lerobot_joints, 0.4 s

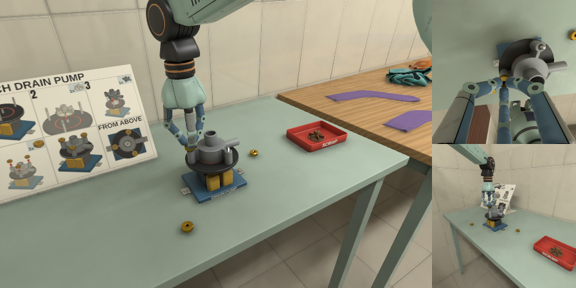R joints -38 27 74 -8 71 147, 443 337 147, 0 -1 -100, -30 -95 1, 8, tips 0 -12 146, 10 6 146, -11 6 147. Torso joints 155. Camera -51 311 422, 86 -6 -51, -10 -99 -5
{"j1.pos": -37.9, "j2.pos": 27.2, "j3.pos": 73.7, "j4.pos": -7.5, "j5.pos": 70.7, "j6.pos": 147.3, "grip.pos": 6, "thumb_x.pos": 0.0, "thumb_y.pos": -12.1, "thumb_z.pos": 146.4, "index_x.pos": 9.7, "index_y.pos": 6.2, "index_z.pos": 146.0, "middle_x.pos": -11.0, "middle_y.pos": 6.4, "middle_z.pos": 146.7, "t1.pos": 155.2}

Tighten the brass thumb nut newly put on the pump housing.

{"j1.pos": -38.0, "j2.pos": 27.0, "j3.pos": 73.4, "j4.pos": -7.5, "j5.pos": 71.2, "j6.pos": 153.2, "grip.pos": 7, "thumb_x.pos": 0.0, "thumb_y.pos": -12.1, "thumb_z.pos": 146.4, "index_x.pos": 13.6, "index_y.pos": 12.3, "index_z.pos": 149.1, "middle_x.pos": -8.7, "middle_y.pos": 4.2, "middle_z.pos": 146.0, "t1.pos": 155.1}
